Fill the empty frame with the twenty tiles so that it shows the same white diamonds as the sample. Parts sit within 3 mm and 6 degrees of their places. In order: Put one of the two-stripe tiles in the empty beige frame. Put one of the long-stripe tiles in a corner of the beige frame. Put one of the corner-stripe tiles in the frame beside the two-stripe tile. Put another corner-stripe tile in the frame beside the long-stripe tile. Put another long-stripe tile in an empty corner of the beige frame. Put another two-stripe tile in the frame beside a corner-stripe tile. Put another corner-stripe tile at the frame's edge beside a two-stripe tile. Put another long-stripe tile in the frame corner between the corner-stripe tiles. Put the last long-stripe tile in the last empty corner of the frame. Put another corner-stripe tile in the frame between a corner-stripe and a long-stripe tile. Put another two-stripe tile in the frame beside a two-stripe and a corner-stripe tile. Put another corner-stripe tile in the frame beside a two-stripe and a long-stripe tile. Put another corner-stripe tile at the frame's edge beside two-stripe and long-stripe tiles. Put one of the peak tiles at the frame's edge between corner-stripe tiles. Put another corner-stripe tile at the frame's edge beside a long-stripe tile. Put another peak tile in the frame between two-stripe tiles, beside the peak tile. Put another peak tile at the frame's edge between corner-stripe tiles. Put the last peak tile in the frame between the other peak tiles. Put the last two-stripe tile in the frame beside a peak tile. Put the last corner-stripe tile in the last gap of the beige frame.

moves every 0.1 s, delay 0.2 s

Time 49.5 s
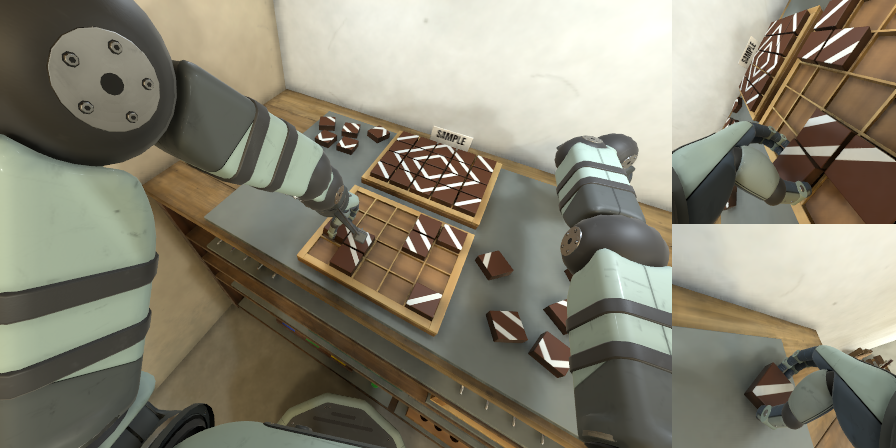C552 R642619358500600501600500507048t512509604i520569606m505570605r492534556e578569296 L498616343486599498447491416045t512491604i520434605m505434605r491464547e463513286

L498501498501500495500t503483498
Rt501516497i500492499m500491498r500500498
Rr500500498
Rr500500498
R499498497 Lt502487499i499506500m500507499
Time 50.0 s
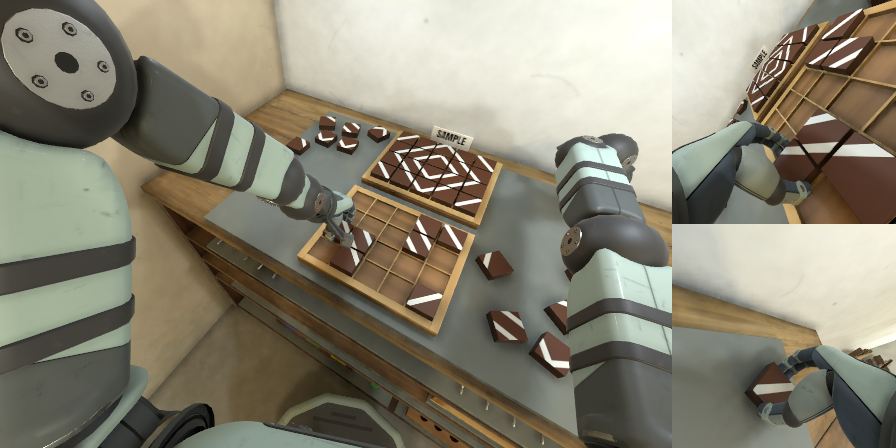C552 R642619358500600500600500507045t513511605i520569605m505569605r492534552e578569296 L498617343499600500446499416045t513491604i520434605m505434605r491464547e456513289

R499494497t501516498r500500498 L500500499501500500500t501496500i500502500m500502500
R498489497 Lt500501500i500500499m500499500
R494484497500499500500 Li500499500
R491482496500497500500r500501498 L499499499i500499500m500499500
R484483494499493500500 L499498499t500501500i500499500m500499500
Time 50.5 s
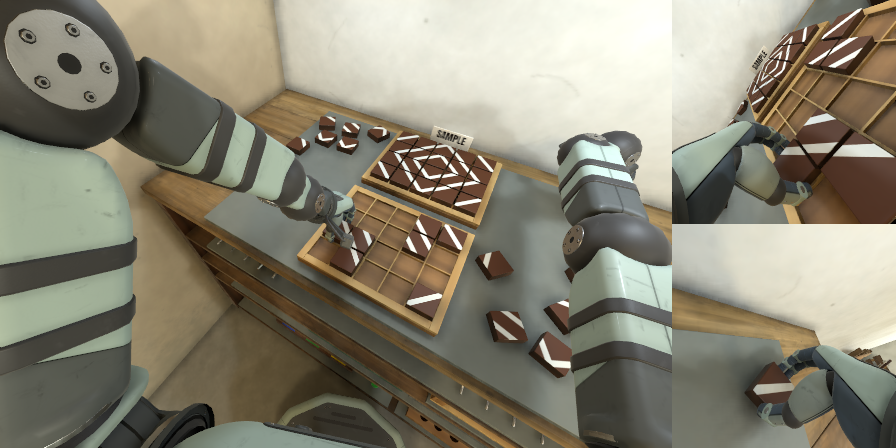C552 R642616358500600500600500507045t513511604i520569605m505569605r492534549e578566296 L498618343499600501446500416048t512493604i520433605m505433605r491464547e457513289

R476484493499489500500 L499497499t500503500i500497500m500497500
R469485493499486499500 L499496499t500506500i500493500m500493500r500501502
R463489492498483499500r500501499e511456476 L499494499t500507500i500491500m500491500r500501504
R457495491498481500500 L499492499t500504500m500493500r500501504
R451499490498478500500 L497488502500499500500r500501505
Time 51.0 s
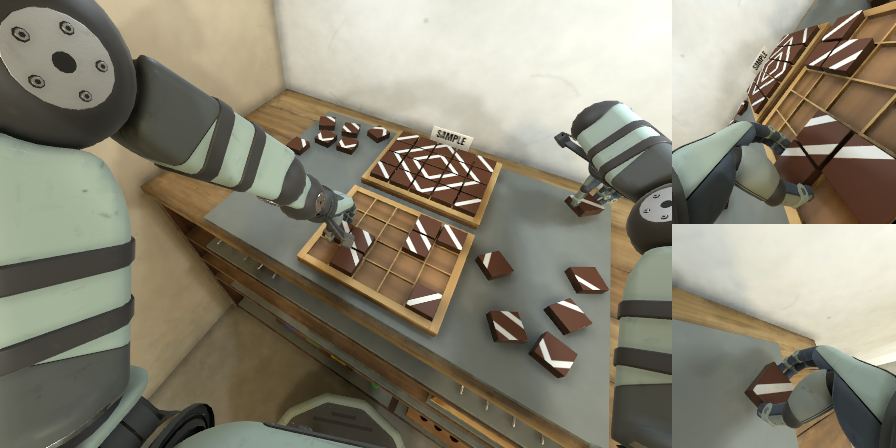C552 R631608356501600499597499525045t513511604i520569605m505569605r492535547e583543287 L498616343499600501446500416058t512498604i520427605m506427605r491465548e456512288

R445499490497475500500 L494485506500496500500t500499500r500501504
R441499489496473501500 L489484515500490500500
R440500489496473501500 L482486525500484500500r500500502
R441500489497473501500 L476490535501477500500
R441500490497473501500 L471496543501472499500
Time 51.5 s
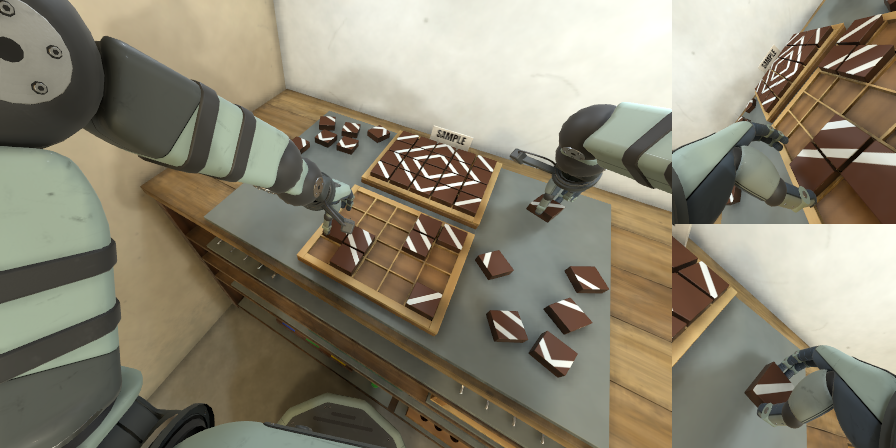C552 R606607352503600496579501561045t513511604i520569605m505569605r492536547e586530277 L496610346498600500453500412065t512500604i520422605m506422605r491466554e455510285

R441499490496473501500 L469499547501469499500
R441499490496473502500 L467500549501468499500
R441499489496473502500e496496498 L467500548500468499500
R441499489496472502500 L467499548500468500500
R442499489496473503500 L469501546501469500500
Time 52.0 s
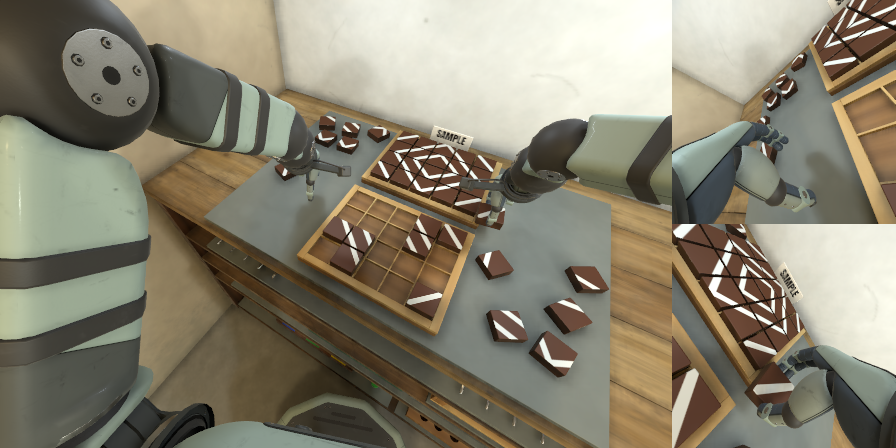C552 R575607346505599491539506592045t513511604i520569605m505569605r492536547e583523272 L481608370499600500503500400065t512500604i520422605m506422605r491466556e459516293

R442499490496473503500 L473505542501472500500
R441499489496473503500 L478510533501478500500
R441499489496473503500 L484514523501485500500
R441499489496473503500 L491514513501491500500
R442498489496473503500 L496510505501496500500
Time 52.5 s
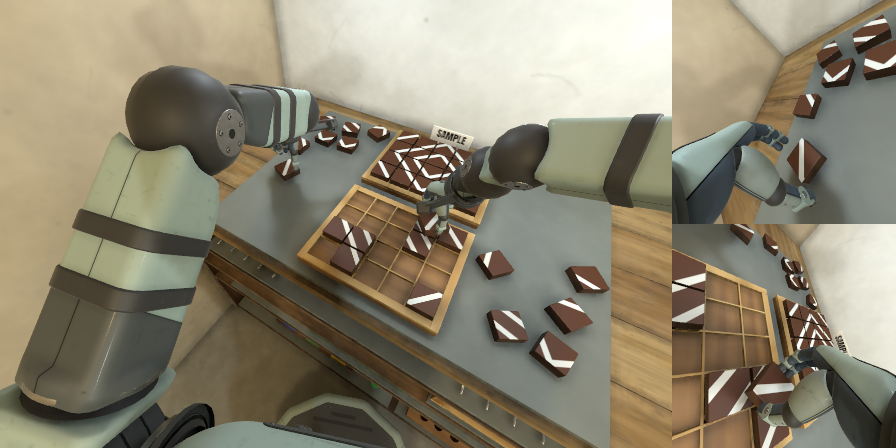C552 R540607340507599487483514597045t513511604i520569605m505569605r492536547e576521274 L464611394500600500556500417065t512499604i520422605m506422605r491466556e465538308

R443498489496473504500 L499506500
R442499489495473504500e479510519
R445499491495475504500
R450500492496477504500
R458500492497481503500
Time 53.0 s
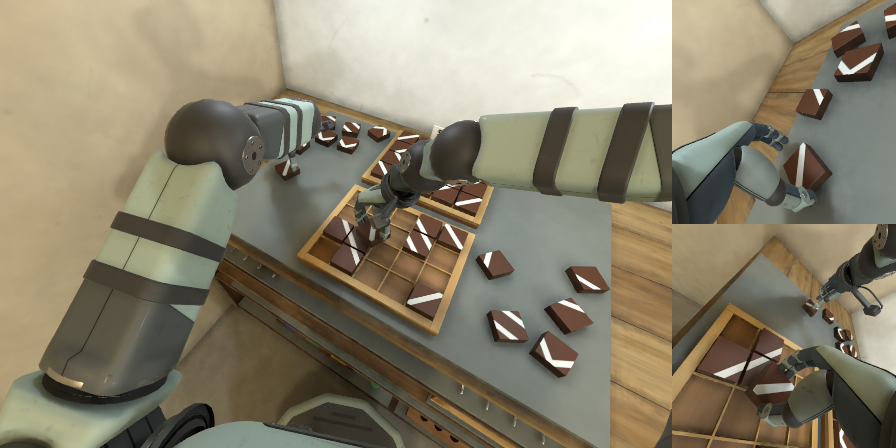C552 R511607335509598483440519578045t513511604i520569605m505569605r492536547e567523280 L463616397500600500561500420065t512499604i520422605m506422605r491466556e465542311

R467499493497486503500
R478498495498490502500
R488499496499494501500
R494500498500497501500
hold
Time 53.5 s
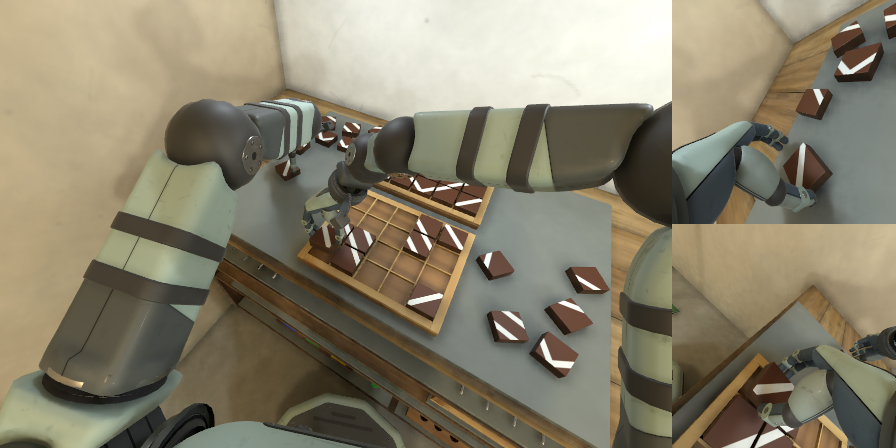C552 R491607332511597480418520553045t513511604i520569605m505569605r492536547e556527286 L463616397500600500560501420065t512499604i520422605m506422605r491466556e466542310

L500499499
R501499499
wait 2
R501499499
R502500500 L501499498
R502500500t502516497i498492499
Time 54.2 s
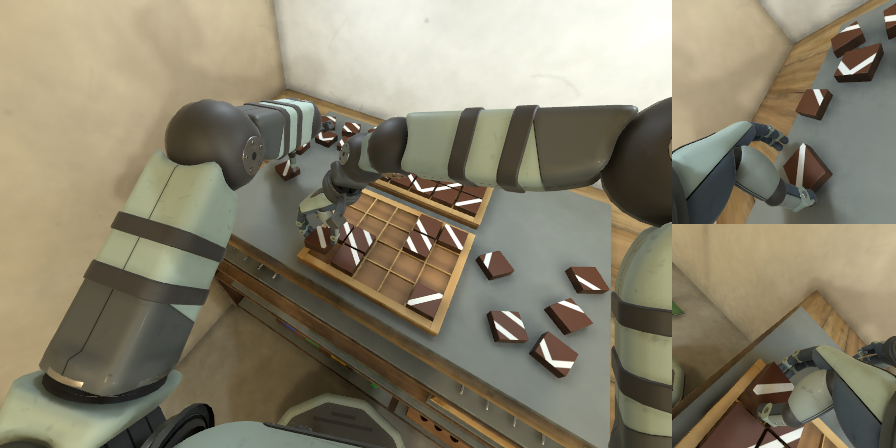C552 R489607331510597480416519551045t513511604i520569605m505569605r492536547e555527287 L463616397500600500560500420065t512499604i520422605m506422605r491466556e466542310

hold
hold
hold
hold
hold
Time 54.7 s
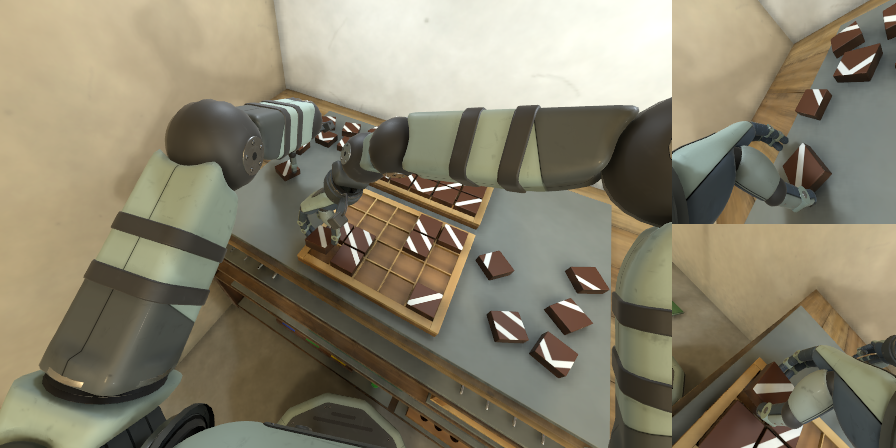C552 R490607332510597480416519551045t514511604i519569605m505568605r492536547e555527287 L463616397500600500560500420065t512499604i520422605m506422605r491466556e466542310

R501504500501498499500 L500505498t501496500i500505500m500503500
R501508500502496498500 L499510498500500499500t501495500i500506500m500505500
R501510499 L499511498t500495500i500506500m500505500
R500510498t500516498i500492500 L499509498t500495500i500506500m500505500
R500508498 Lt500495500i500506500m500505500
R501506499 L501500499t500495500i500506500m500505500
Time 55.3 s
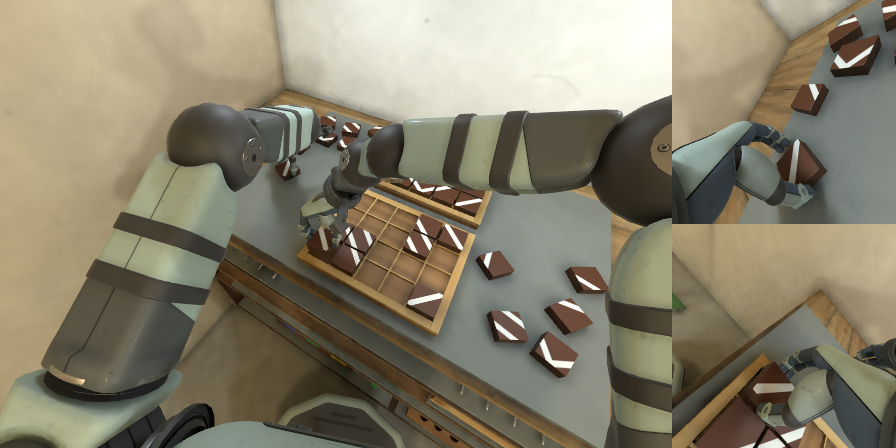C552 R490611332513598482415520548045t514511604i519569605m505568605r492536547e554528287 L463620397501600500560500420055t513495604i520429605m506427605r491466556e465543311

R500503501 Lt500501500i500501500m500505500
R499501502501499500500 Lt500501500m500505500
R499501501503499498500 Lt500497500i500501500m500501500
R499502498506499496500 Lt501489500i499504500m500502499r500500499
R499502498507500496500 Lt501483498i499507499m500505498r500500497
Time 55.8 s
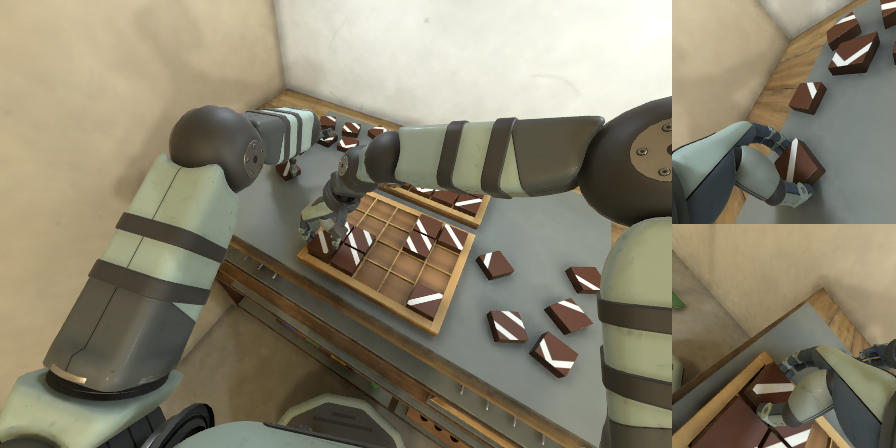C552 R490614333513598483414520548045t514511604i520569606m505568605r492536547e553530289 L463621397501600500560500420049t512494604i520432605m505433606r491466556e465544311

R499502498506500497500t499517497 Lt501483498i499508499m500507498
L500500499t501483498i499510499m500509498
Lr500500498
Lt500484498r500500498
Lr500500498
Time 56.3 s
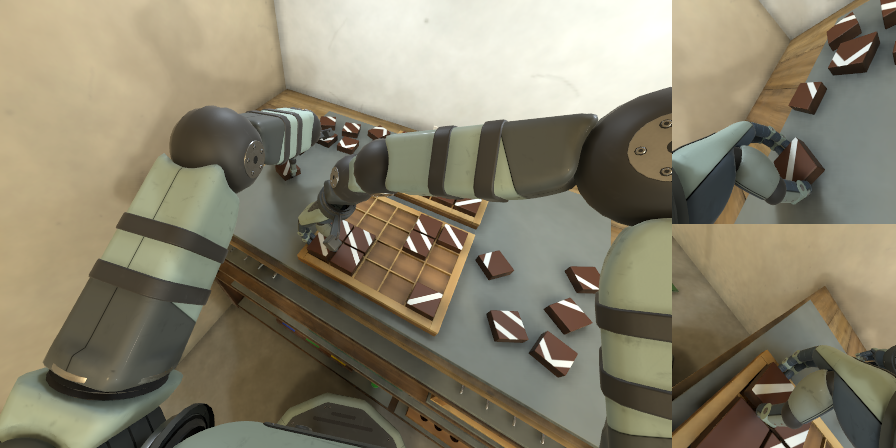C552 R489614333519598492415520549045t514510604i520568606m505568605r492536547e550528287 L463621397500600500560500420045t513491605i520433605m506433605r491466552e465544312

Rt499513498i500495499m500495499 Lr500500498
Rt499504500i500498500m500498500
R500500500499500500500t500499500i500501500m500501500 L500499499t501483498i500509499r500499498
L500495499
R501499499i500501500m500501500 L500490498
R501498499t499500500i500502500m500501500 L502484497500502500500r500499498
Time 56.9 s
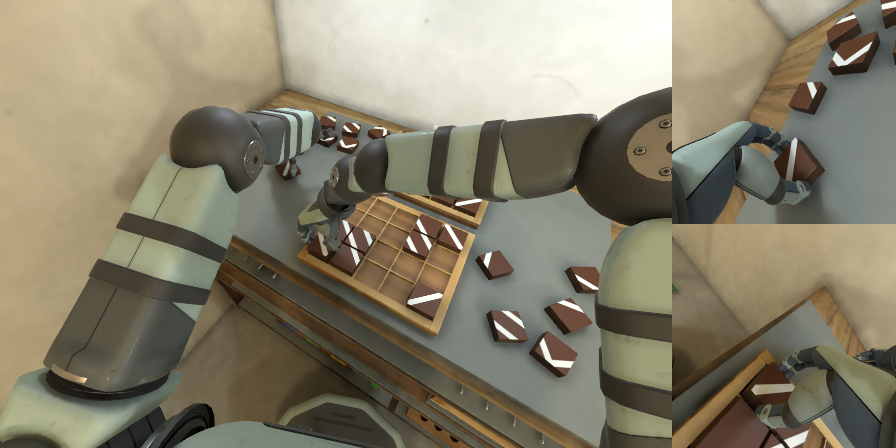C552 R489615333519598491415521549048t514508604i520569605m505568605r492536547e550528287 L463620397501600500560500420045t512491605i520433605m506433605r491466549e465544312

R500496499t500498500i500503500m500503500 L506479495499504500500
R500492498t499494500i500506500m500507500r500499502 L514477489498510500500
R502489498t499492500i500508500m500508500r500499504 L524478484498517500500
R509488498501502500500t499495500i500506500m500506500r500500505 L534483478498524499500
R517488498501504500500r500499505 L541491474497529498500
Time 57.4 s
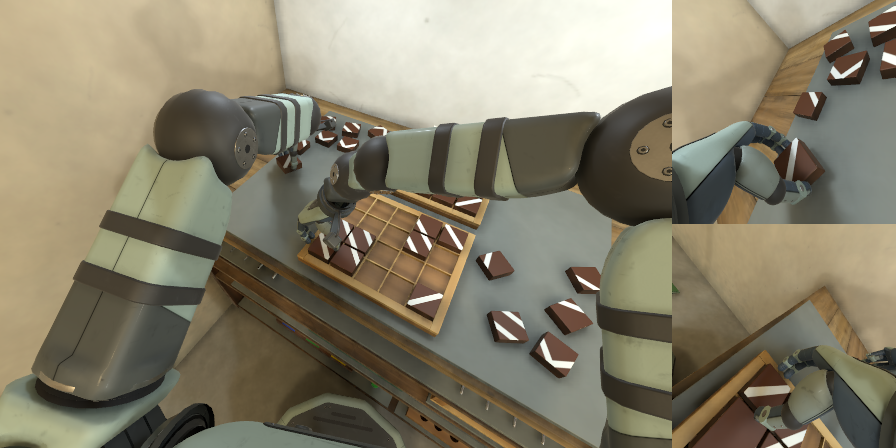C552 R489613333519598491415521549054t514506604i520573606m505572605r492536547e550527286 L466612395501600499554498416045t512491605i520433605m506433605r491464547e465537308

R530491498502506501500r500499504 L544496472496531498500
R543494497502509501500r500499503e536494489 L544498472496531497500
R556497496503512501500e544495485 L544499472496531496500
R564499495503514501500r500500501e548496480 L543499473496531496500
R566499494504515501500r500500501e548499476 L541499474497528496500
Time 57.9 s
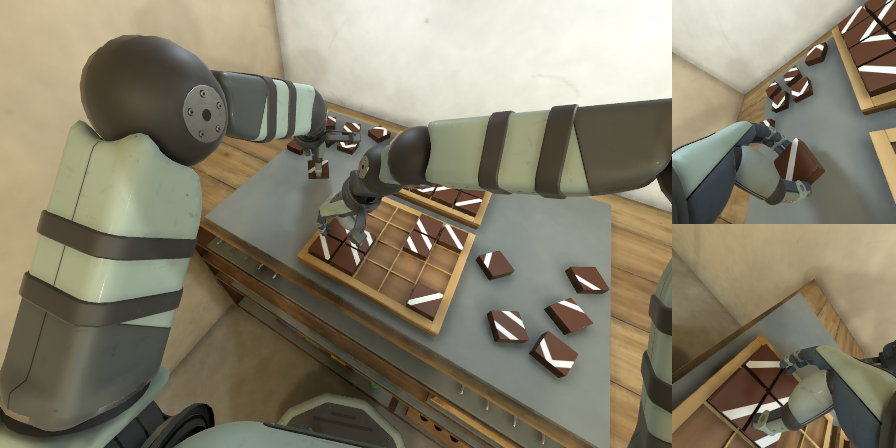C552 R502608332517598492420518557065t513500604i520578606m505578605r492534554e561523282 L487608382502600492504492400045t512491605i520433605m506433605r491464547e463525300

R566499494504515501500 L536500477497525496500
R566499493503515501500 L527501482498520496500
R566499493502515502500 L519502487498515497500
R565499492503515501500 L512502491499509498500
R565500491503516501500 L506502495500505499500
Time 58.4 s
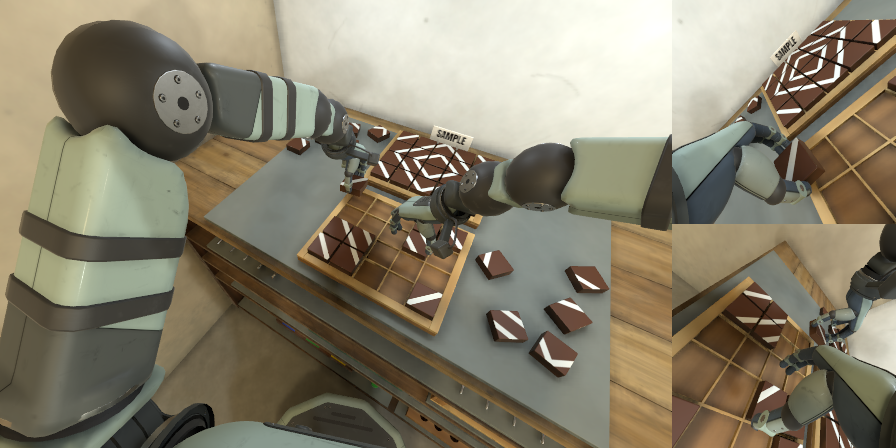C552 R537608330512599494438512578065t513500604i520578606m505578605r492534555e587522267 L507608369503599486456489411045t512491605i520433605m506433605r491464547e461523300

R565499489502516501500e535517463 L502501497
R565499489502515501500
R565499489502515501500
R564499488502516502500
R564499486502516502500
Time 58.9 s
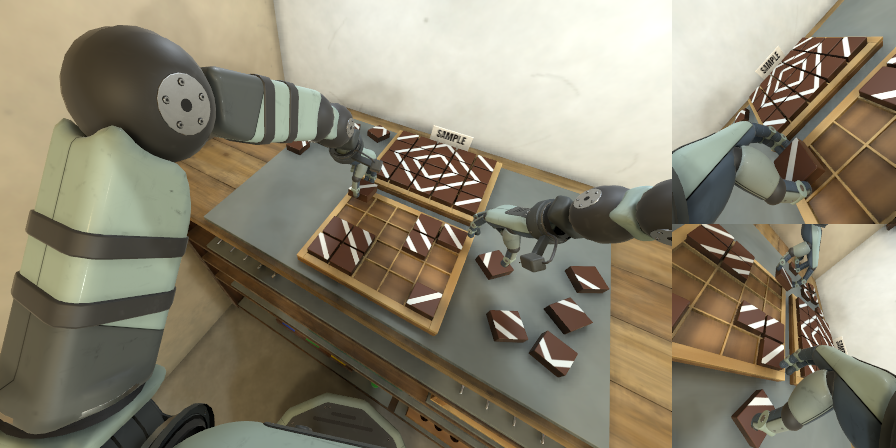C552 R573608325507600496463506593065t513500604i520578606m505578605r492534555e607530247 L511609367503599485447489416045t512491605i520433605m506433605r491464547e461524300

R563499486502515501500e518529469
R558501487502514501500e519542476
R551504489501513501500e518551484
R538509491500510500500e512543492
R525512493500506500500e506529496
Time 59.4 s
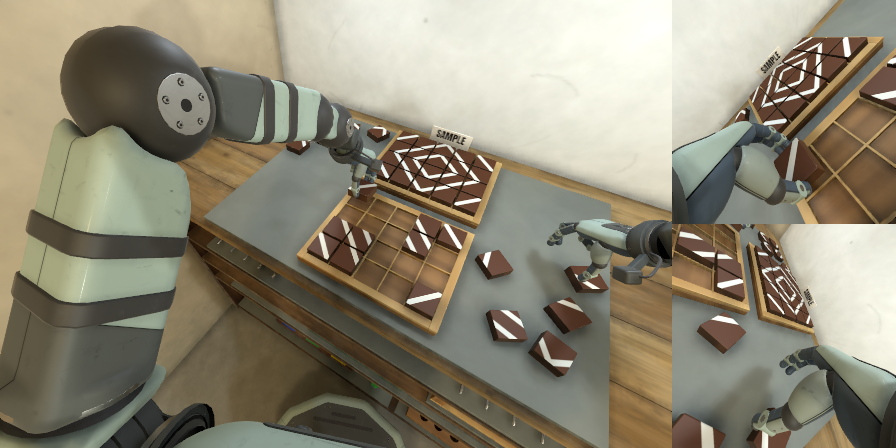C552 R607608319501600499490501600065t513500604i520578606m505578605r492534555e619547228 L511609367503599485447489416045t512491605i520433605m506433605r491464547e461524301

R513511496500503500500e503516498
R504507497e501507500 Lt502483498m499508499r500499500
R500503498e500501502
Re500500501
hold
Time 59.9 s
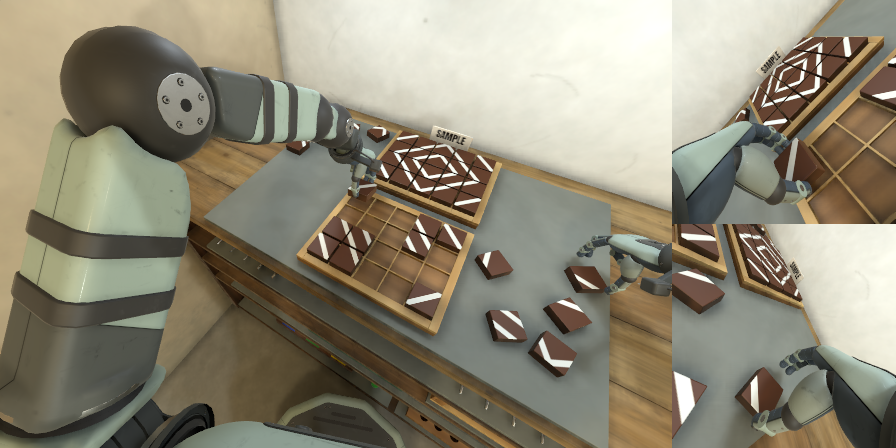C552 R619614316500600499501501600065t513500604i520578606m505578605r492534555e622563225 L511609367503599485447489416045t512491605i520433605m506433605r491464547e461524301

hold
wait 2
R498498499 L498499499
R497498499
hold
hold
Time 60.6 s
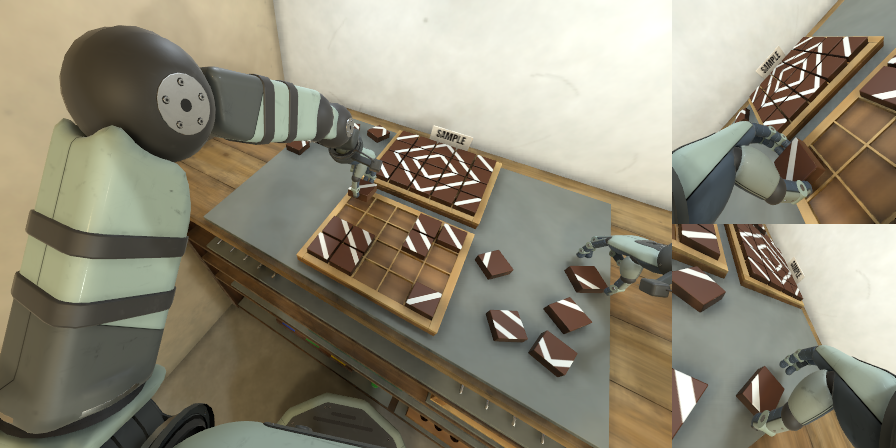C552 R619614316500600499501501600065t513500604i520578606m505578605r492534555e622563225 L511609367503599485447489416045t513491605i520433605m505433606r491463547e461524300

hold
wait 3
R499505498501501500500t500504500i500497500m500496500 L498504500499500498500
R499510498501502500500t500506500i500496500m500495500 L498509500499500496500
R498511498t500506500i500496500m500495500 L498511500
R499509498t500506500i500496500m500495500e501507501 L499509499
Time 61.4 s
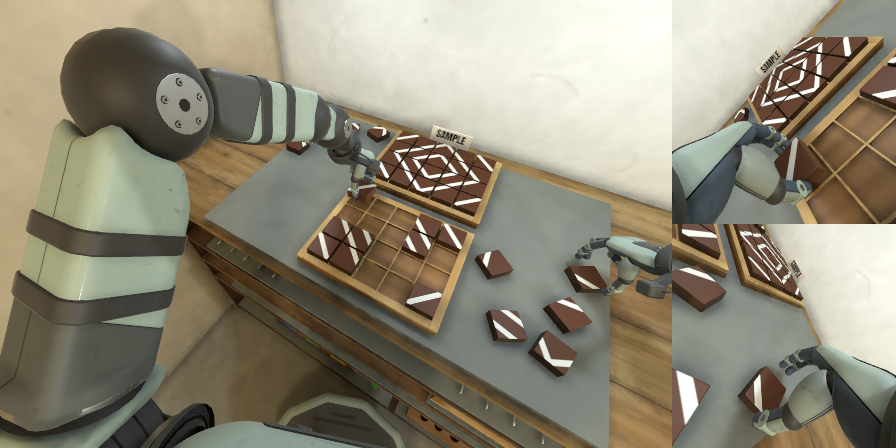C552 R619616316500600500502500600061t513502604i520577606m505576605r492534555e622564225 L510610367505599484447489416045t513491605i520433605m505433606r491463547e460525301

R499506498t500505500i500496500m500495500 L499508498
Rt500505500i500496500m500495500 L499506499
Rt500505500i500496500m500495500 L498503501
Rt500499500i500496500m500501500 L498501503501500500500
Rt500499500i500495500m500501500 L498502500505500501500
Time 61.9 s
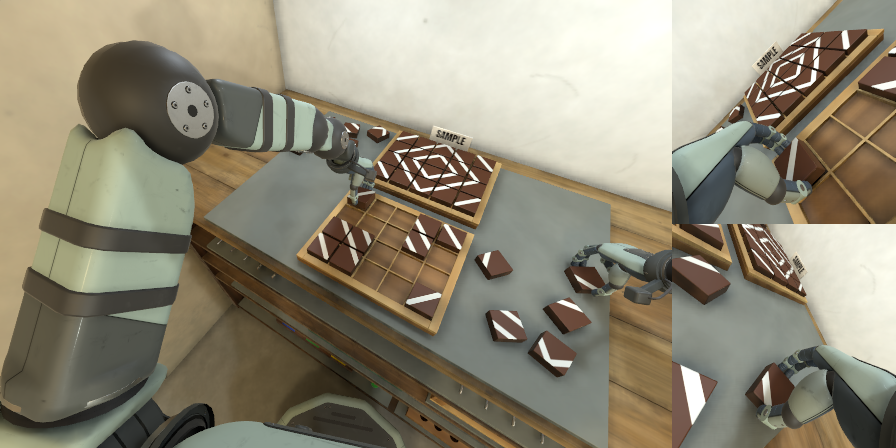C552 R619620315500600500503500600048t513509604i520571606m505569605r492534555e623568224 L510615367506598484447490416045t513491605i520433605m505433606r491463547e459527303

Rt500504500i500499500m500498500 L499503498510500502500
Rt500512499i500498499m500494499r500500498 L499504497511500502500t499483498
Rt501518498i499495499m500492498 L499503497509500502500
Rt501517498i499493500r500500497
Rt501517498i499492500m500491499
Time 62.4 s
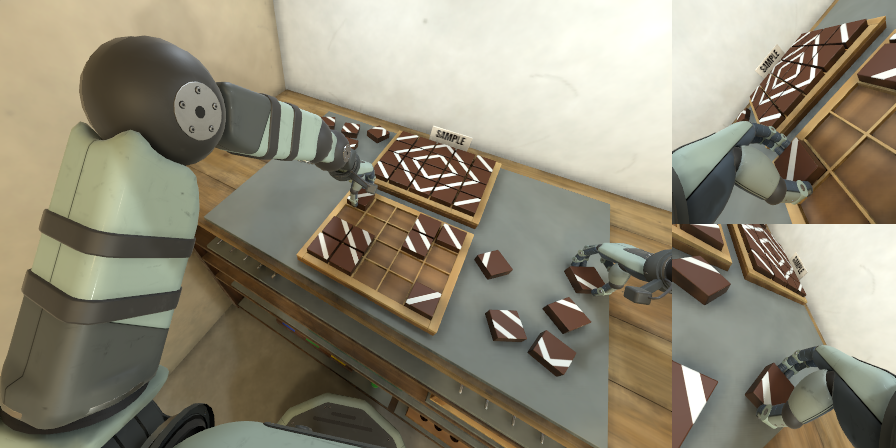C552 R619620316500600500503500600046t513510604i520569605m505569605r492534554e622568225 L510617368504600497447499415045t513491605i521434605m505434606r491463547e462526302

Rr500500498
Rm500490498r500500498
R499498499r500500498 L498500500501500500500t500487499i499506499m500505499
R499494499 Lt500496500i500502500m500502500
R499490499m500491498r500500498 L499500499501500501500t500501500i500499500m500499500
R496484501
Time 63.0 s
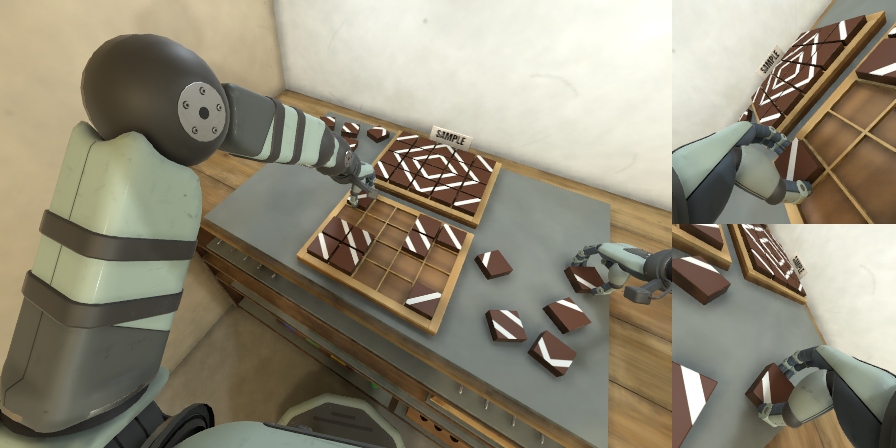C552 R619620315500600500503500600045t513511605i520569606m505568605r492534551e622567224 L510617367503600499447501415046t513492605i520434605m505434606r491463547e463526301

R491481502500498499500e499489507 L499499499i500499500m500499500
R479479505499495499500r500501498e498483512 L498498499t500501500i500499500m500499500
R467480510498492500500e497476517 L499497499t500503500i500497500m500497500
R454485515498488500500e494469523 L499493499t500506500i500493500m500493500r500501502
R445493518498486500500 L498488499t499507500i500491500m500490500r500502505
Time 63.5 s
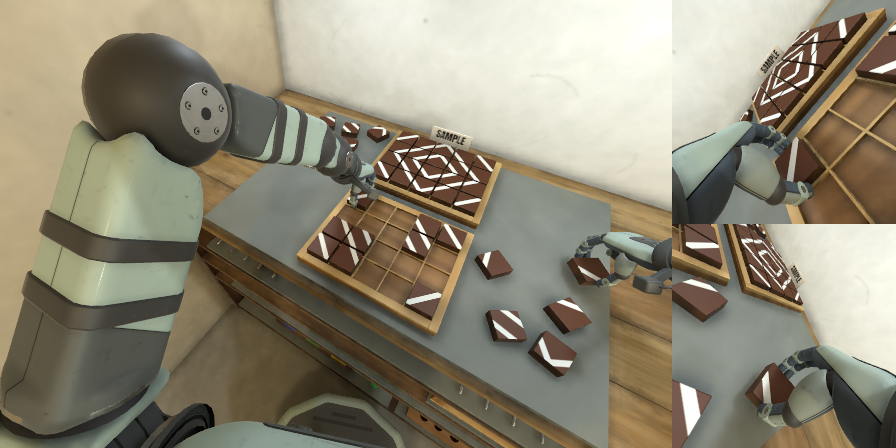C552 R615612317501600500499500600045t513511605i520569606m505568605r492534548e622563227 L510617367502600500447501415050t513494605i521432605m506432606r491463547e464525300

R441497519498485500500i500492499r500501499 L493484500500501500500t499504500r500502505
R440499519498485501500 L487482501500503500500i499496500r500502505
R440499519498485501500 L474483502500506500500t500499500r500501504
R440499519498485501500 L460484504500510500500
R440499520498484501500 L446487506500513501500r500500502
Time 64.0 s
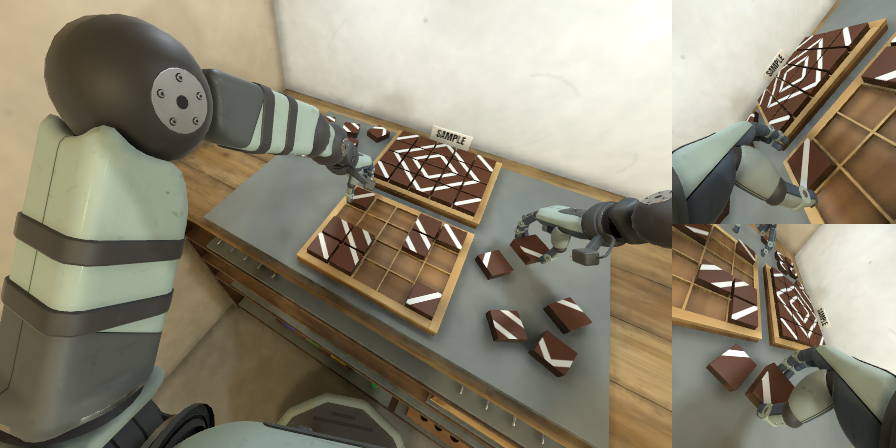C552 R587608327501600495474505597045t513511605i520568605m505568605r492536547e616546243 L508611368502600500445501416066t513500605i520422605m506422606r491466552e461522298

R440499520498484501500 L437490507500515501500
R441499520498485501500 L439493506500515501500
R442499519498486501500 L446494506500514501500m500501500
R442499519498485501500 L458495504500511501500
R442499519498485502500 L468496503500508501500
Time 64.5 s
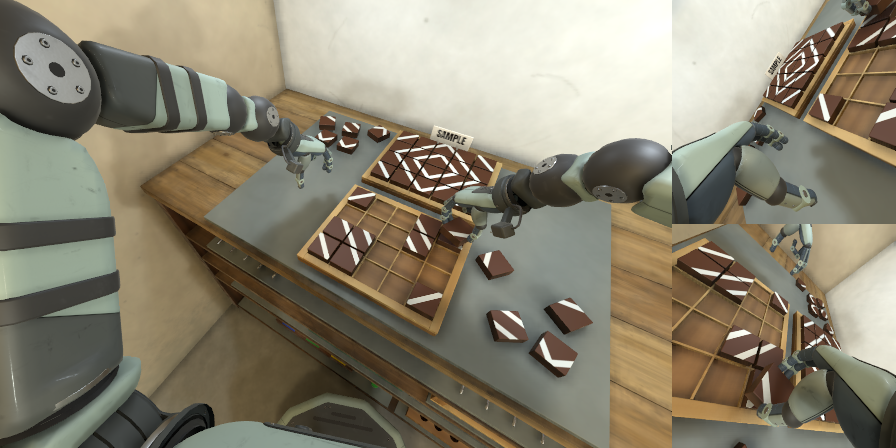C552 R555608337502600491447509585045t513511605i520568605m505568605r492536546e602536265 L481604371501600500427501432066t513500605i520421605m506421606r491466555e441519298

R442499520498485502500e458506537 L480497502500505500500
R443499519498485502500e455509535 L489498500500502500500
R447499517498486502500e455509530
R453499515498488501500e457510524 L500498499
R463499511499491501500
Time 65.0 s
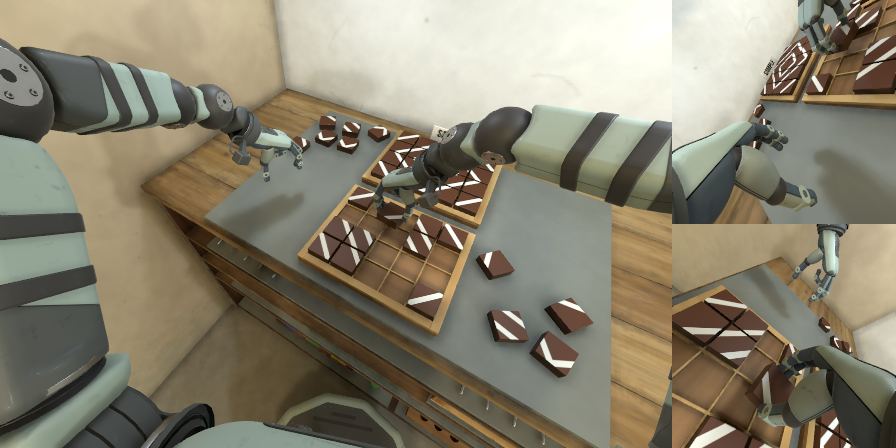C552 R523607348503599487426511566045t513511605i520568605m505568605r492536546e580536285 L465603372500600500418500442066t513500605i520421605m506422606r491466556e431522298

R473499508499493501500
R484499505500496501500 L501499498
R492500502500498501500
R498499500
hold
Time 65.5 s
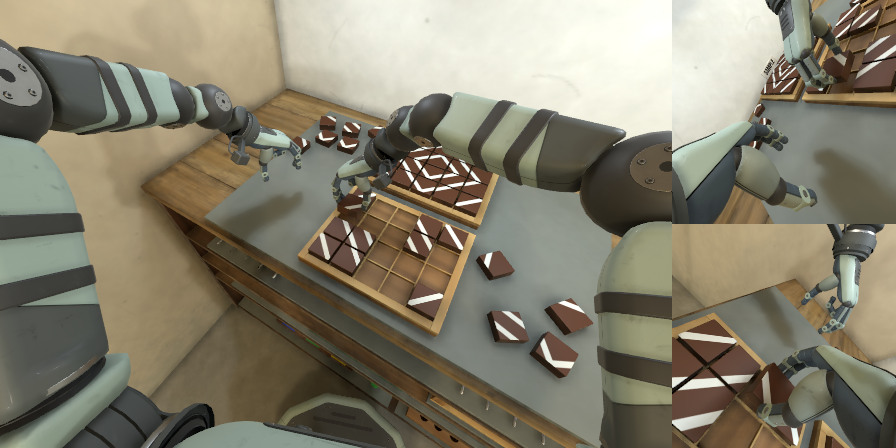C552 R505607354504599485416512553045t513511605i520568605m505568605r492536546e563540293 L465603372500600500418500442066t513500605i520421605m506422606r491466556e431522298

R501499499
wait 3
R502500498 L501499499
R503500498 L502499499
hold
L502499498
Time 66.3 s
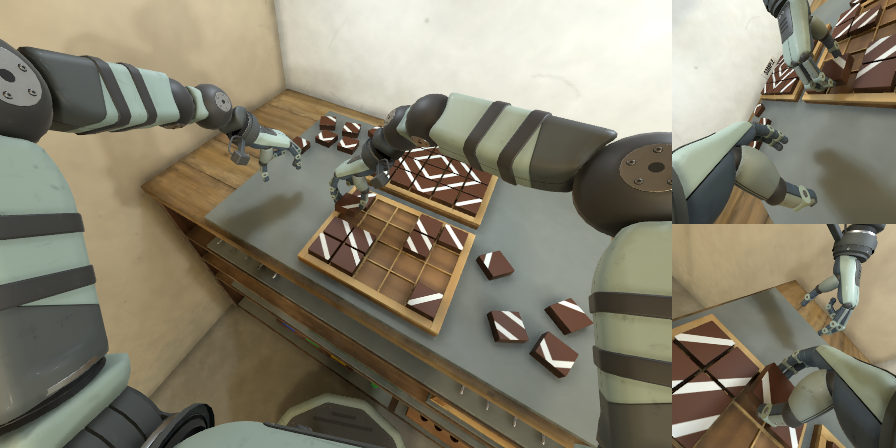C552 R504608355504599485415511552045t513511605i520568605m505568605r492536546e562540294 L465603373500600500419500442066t513500605i520421605m506422606r491466556e431522298

hold
hold
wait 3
R501504499501500500500
R502509498501499500500
R502510497
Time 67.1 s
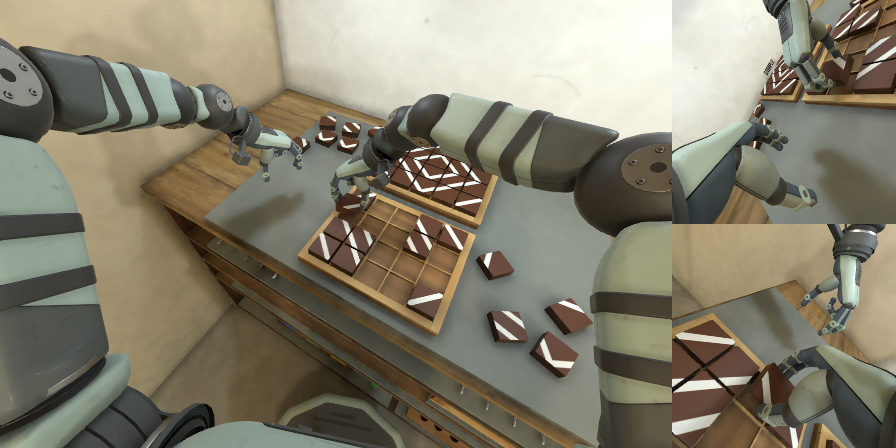C552 R504608355504599485415511552045t513511605i520568605m505568605r492536546e562540293 L466603372500600500418500442066t513500605i520421605m506422606r491466556e431521298

R502509498
R501508498
R500506499
R500503501
R500501502501500500500
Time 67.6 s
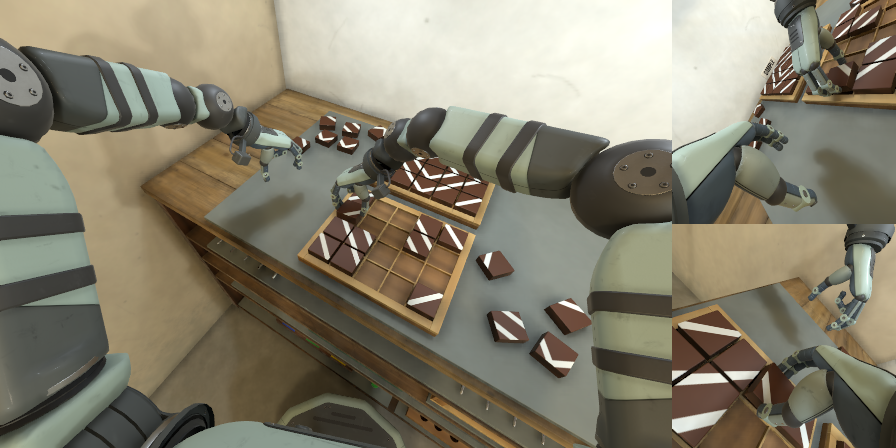C552 R505613355504599485415511551045t513511605i520568605m505568605r492536546e563543294 L466603372500600500418500442066t513500605i520421605m506422606r491466556e431521298

R500502500506500501500
R501504497510500502500
R502503496511500503500
R502502497509500503500
R501501498
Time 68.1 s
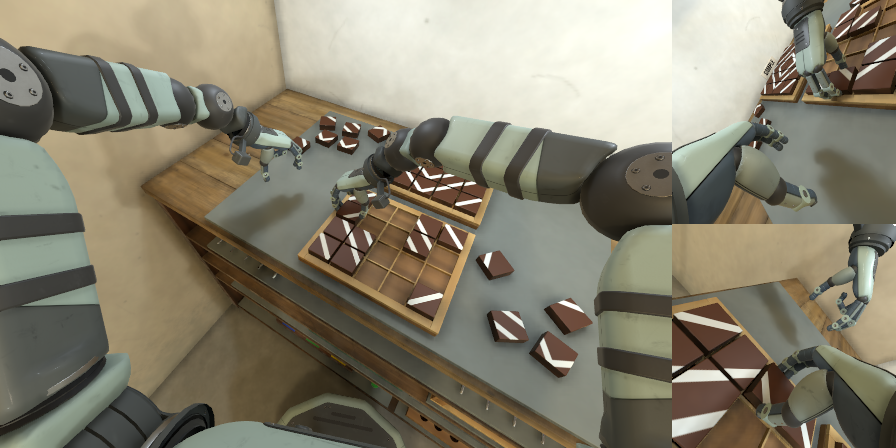C552 R505615355502600495415504552045t514510605i520568605m505568605r492536546e566543294 L466603372500600500418500442066t513500605i520421605m506422606r491466556e431522299

R501500498502500500500
hold
hold
Rt501513498i499495499m500494499
R501500499499500501500t500505500i500498500m500498500
Rt500499500i500500501m500501500
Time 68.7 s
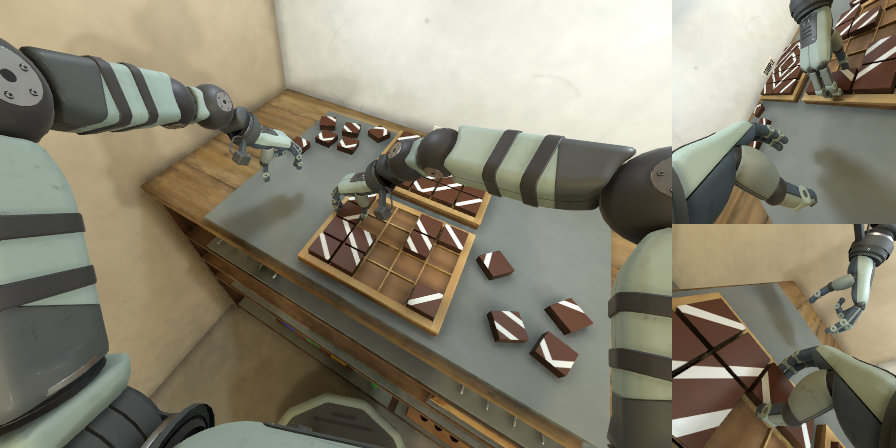C552 R505616355500600502415500552045t514510605i520568605m505568605r492536546e570543293 L466603372500600500418500442066t513500605i520421605m506422606r491466556e431522299

R500499499i500501500
R500498499t500499500
R500496499t500499500i500501500m500501500
R501492499t500497500i500503500m500503500
R501489499t499494500i500506500m500506500r500499503
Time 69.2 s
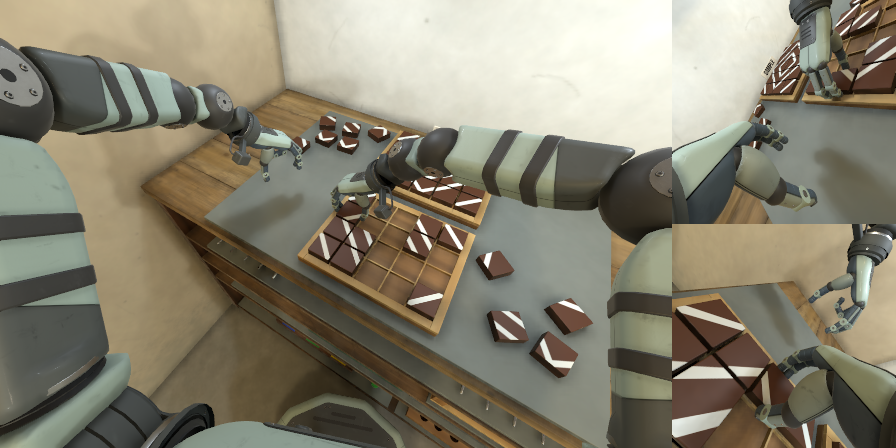C552 R505616355500600501415499552049t514508605i520570605m506569605r492536546e570543293 L466603372500600500418500442066t513500605i520421605m506422606r491466556e431522299

R501487498t499493500i500507500m500508500r500499504
R500485499r500500505
R500480499r500499505
R500477499499500500500r500499504
R501481499r500499503
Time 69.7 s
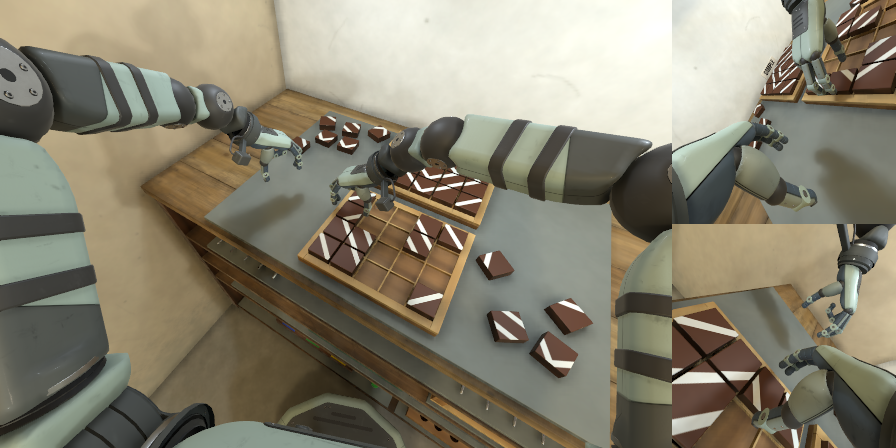C552 R505610355500600501415499552063t513501605i520577606m506577605r492535550e570540291 L466603372500600500418500442066t513500605i520421605m506422606r491466556e431521298

R501487499
Rr500500501
Rr500500501
hold
hold
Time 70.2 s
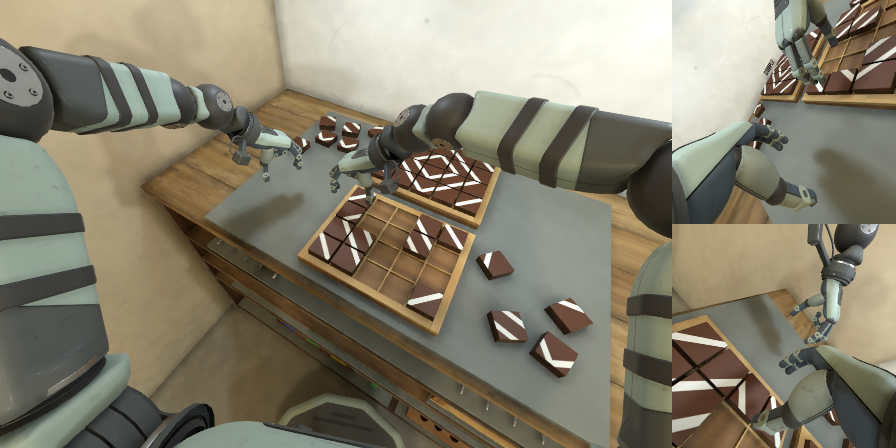C552 R505602355500600500415500552065t513500605i520578606m506578605r492534555e569536290 L466603372500600500418500442066t513500605i520421605m506422606r491466556e431522299

R500499498
B500503495
B499509487
B498515477
B498521467
B497527459
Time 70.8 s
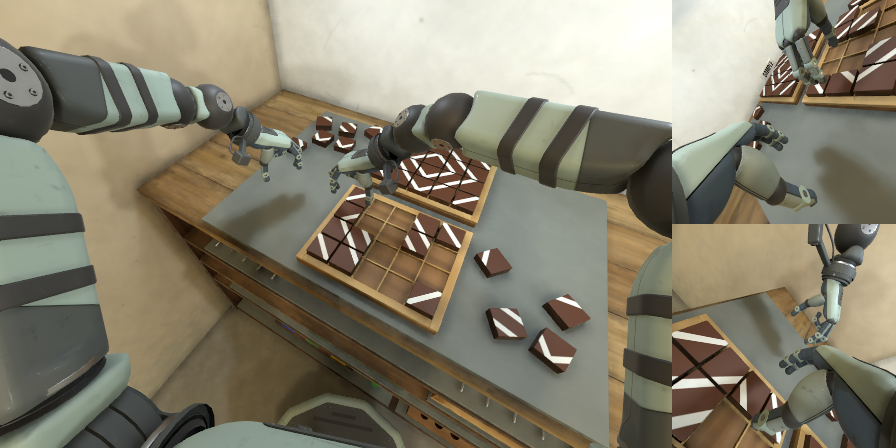C552 R504602355499600500415500552065t513500605i520578606m506578605r492534555e568536290 L465603372500600500419500442066t513500605i520421605m506422606r491466556e431521298

B497532451
B497536444
B497541437
B497544431
B497547426
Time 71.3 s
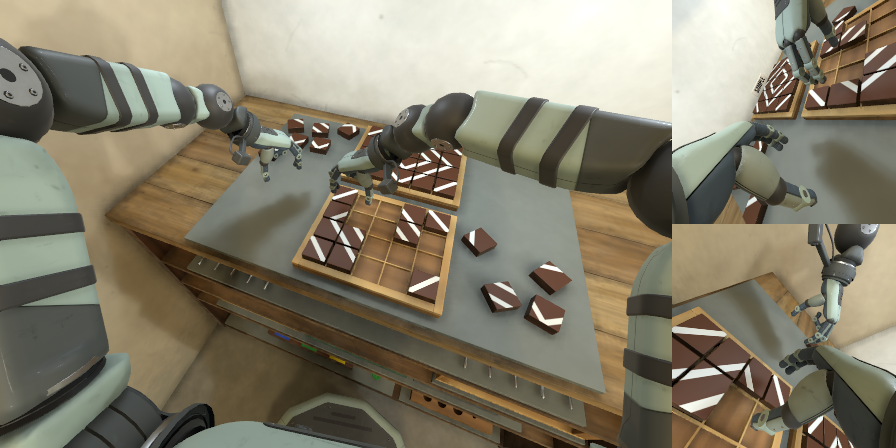C552 R505602355499600500415500552065t513500605i520578606m506578605r492534555e569536291 L465603373500600500419500442066t513500605i520421605m506422606r491466556e432522297

B497550423
B497552421
B498552419
B498552419
B497551420
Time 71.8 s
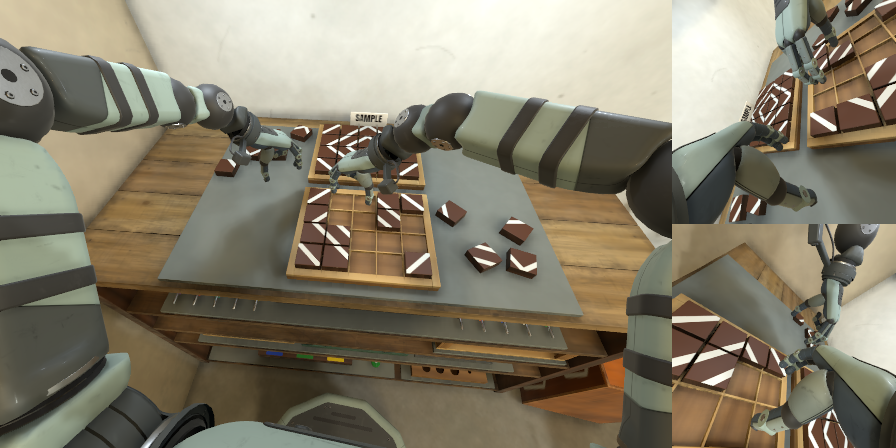C552 R505602355500600500415500552065t513500605i520578606m506578605r492534555e570536292 L466603373500600500418500442066t513500605i520421605m506422606r491466556e432522297

B497550422
B497548425
B497545430
B497541436
B497538442
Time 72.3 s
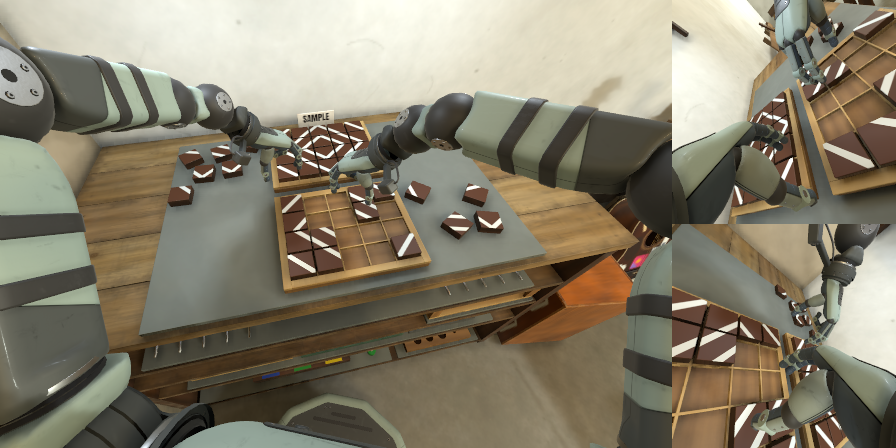C552 R505602355500600500415500552065t513500605i520578606m506578605r492534555e569536290 L466603373500600500418500442066t513500605i520421605m506422606r491466556e432522299

B497533449
B498528456
B498522465
B498517474
B498510484
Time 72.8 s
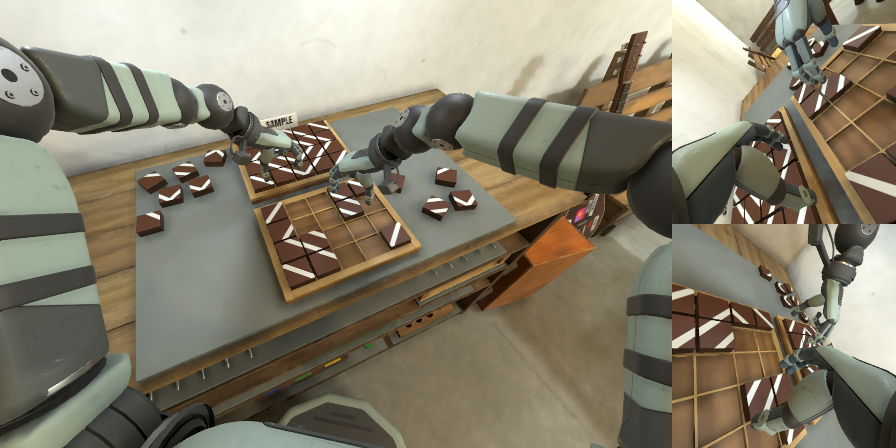C552 R505602355500600500415500552065t513500605i520578606m506578605r492534555e570536290 L466603372500600500418500442066t513500605i520421605m506422606r491466556e432522299

B499504493
hold
hold
hold
hold
